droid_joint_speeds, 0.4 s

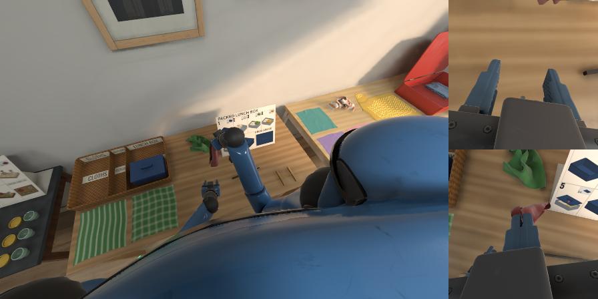R joints -10 0 132 2 -96 -8, 498 -130 1120, 57 14 -81, 31 -95 5, 2. L joints -54 -9 88 -37 -47 56, 398 -55 862, 68 -19 -70, -27 -96 0, 56. Torso joints 815. Base. Camera 94 -24 1726, 49 -18 -85, -35 -94 0

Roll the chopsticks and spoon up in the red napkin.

[0.00, 0.00, 0.00, 0.00, 0.00, 0.00, 0.99, 0.20, -0.06, 0.07, 0.25, 0.30, -0.43, 0.40, 0.000, 0.000, 0.000, 0.000]
